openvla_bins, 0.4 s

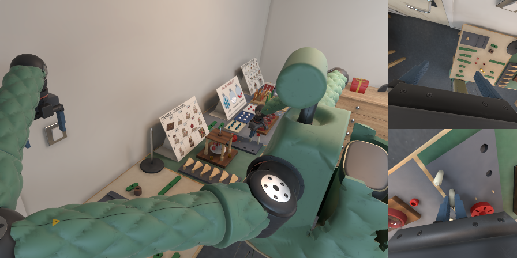R 405 45 1928, -18 78 60, -71 31 -63, 12. L -462 19 858, -6 86 50, 52 -40 76, 110. Base. Camera 1051, 6 -86 -50

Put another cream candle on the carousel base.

129 106 114 128 128 128 1 128 128 128 128 128 128 255 128 128 128
